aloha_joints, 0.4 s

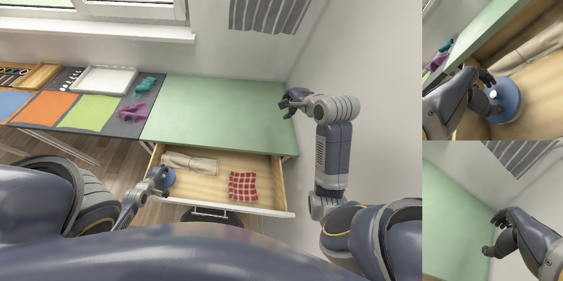R joints 49 35 -48 115 20 -84 15, 526 -243 1068, 26 0 -97, 97 0 26, 60, tips 15 9 124, 21 84 125, 4 84 125, -12 84 122, -27 87 109. L joints -29 -44 24 95 24 -10 -4, 280 291 723, 14 0 -99, -99 0 -14, 50, tips 15 -12 124, 24 -77 125, 6 -77 125, -10 -40 65, -21 -39 59. Torso joints 651. Base. Head 7 60. Camera 98 7 1495, 49 6 -87, 12 -99 0
[-0.507, -0.771, 0.420, 1.656, 0.418, -0.177, -0.068, 0.53, 0.015, -0.012, 0.124, 0.024, -0.077, 0.125, 0.006, -0.077, 0.125, -0.010, -0.040, 0.065, -0.021, -0.039, 0.059, 0.850, 0.613, -0.836, 2.011, 0.353, -1.470, 0.258, 0.62, 0.015, 0.009, 0.124, 0.021, 0.084, 0.125, 0.004, 0.084, 0.125, -0.012, 0.084, 0.122, -0.027, 0.087, 0.109, 0.651, 0.000, 0.000, 0.000, 0.119, 1.049]

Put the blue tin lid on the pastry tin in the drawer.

[-0.495, -0.793, 0.421, 1.700, 0.416, -0.199, -0.066, 0.60, 0.015, -0.008, 0.124, 0.024, -0.082, 0.126, 0.006, -0.082, 0.125, -0.010, -0.040, 0.065, -0.021, -0.039, 0.060, 0.850, 0.614, -0.836, 2.011, 0.354, -1.471, 0.258, 0.62, 0.015, 0.009, 0.124, 0.021, 0.085, 0.125, 0.004, 0.085, 0.125, -0.012, 0.085, 0.122, -0.027, 0.087, 0.109, 0.651, 0.000, 0.000, 0.000, 0.119, 1.049]
